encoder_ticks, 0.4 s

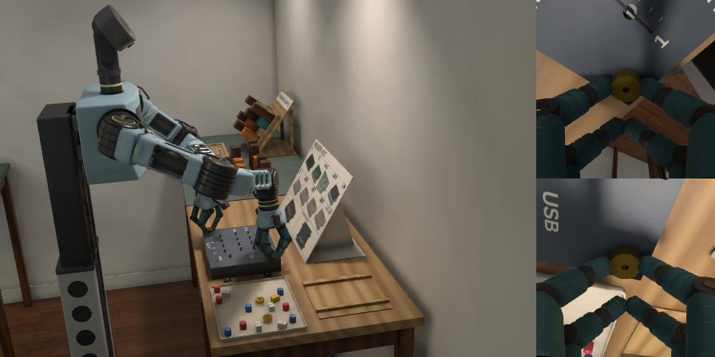R joints 70 35 -98 92 -116 80 -132, 472 -175 62, 5 -19 -98, 97 26 0, 19, tips 18 -18 131, 19 17 131, -19 7 127, -19 -6 127. L joints 44 29 -82 114 53 -101 121, 291 81 61, -13 15 -98, -77 -63 0, 18, tips 18 17 130, 19 -17 131, -19 -7 127, -19 5 127. Torso joints 831. Base. Camera 181 -1826 902, 16 93 -34, 98 -18 -4
2846,2444,933,3089,733,2955,541,19,18,-18,131,19,17,131,-19,7,127,-19,-6,127,2552,2381,1111,3344,2656,901,3427,18,18,17,130,19,-17,131,-19,-7,127,-19,5,127,831,0,0,2048

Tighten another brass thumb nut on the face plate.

2787,2422,1032,3014,815,3036,1130,4,18,-8,128,19,2,125,-19,4,126,-19,-4,126,2687,2381,948,3389,2608,966,2857,3,18,8,127,19,-2,125,-19,-3,126,-19,2,125,830,0,0,2048
